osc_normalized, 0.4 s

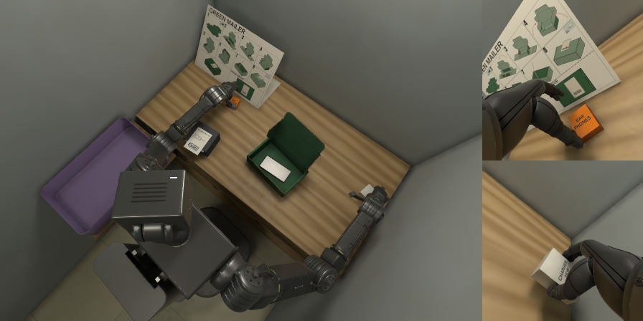R 674 -381 92, 14 -2 -99, 98 -11 14, 50, tips 13 9 105, 19 72 106, 5 72 105, -8 35 47, -18 35 43. L 605 368 98, 13 4 -99, -94 -31 -14, 79, tips 12 7 104, 20 -85 105, 5 -85 106, -8 -33 56, -18 -33 50. Base. Camera 131 -141 1223, 23 22 -95, 70 -72 1

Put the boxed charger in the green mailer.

[-0.468, 0.367, 0.052, -0.003, 0.000, 0.146, 0.13, 0.000, 0.000, 0.000, 0.000, 0.000, 0.000, 0.000, 0.000, 0.000, 0.000, 0.000, 0.000, 0.000, 0.000, 0.000, 0.000, 0.000, 0.000, 0.000, 0.000, 0.000, -0.95, 0.000, 0.000, 0.000, 0.000, 0.000, 0.000, 0.000, 0.000, 0.000, 0.000, 0.000, 0.000, 0.000, 0.000, 0.000, 0.000, 0.000, 0.000]
